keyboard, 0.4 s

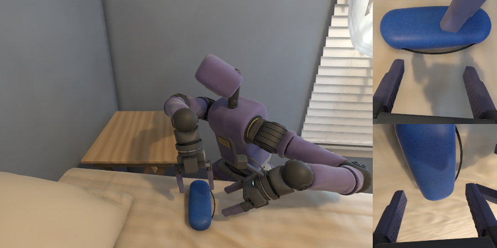R 26 403 442, 17 94 -30, 98 -20 -6, 68. L 109 429 419, -77 61 18, 23 0 97, 68. Camera 1172, 0 45 89, 100 0 0

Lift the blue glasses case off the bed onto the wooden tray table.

R> d5 f33 s7 i1 l1
